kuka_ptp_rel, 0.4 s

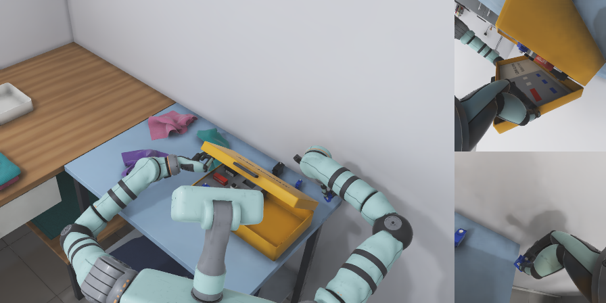R joints 124 62 -89 88 108 -114 137, 686 -233 870, 0 0 -100, 67 -75 0, 6, tips 13 29 104, 16 48 105, 4 48 105. L joints 57 55 -14 103 135 -35 -142, 673 140 947, 88 -42 21, 43 90 0, 0, tips 13 -32 104, 14 -42 105, 6 -37 54. Torso joints 66. Base. Camera -405 -142 1910, 74 16 -65, 26 -96 6

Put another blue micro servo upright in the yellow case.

R: PTP_REL {A1 -3.98, A2 16.45, A3 5.91, A4 14.72, A5 -5.40, A6 8.23, A7 -17.51}
R: GRIP(0.0)
L: PTP_REL {A1 0.00, A2 -0.03, A3 0.01, A4 -0.06, A5 0.03, A6 -0.04, A7 -0.03}
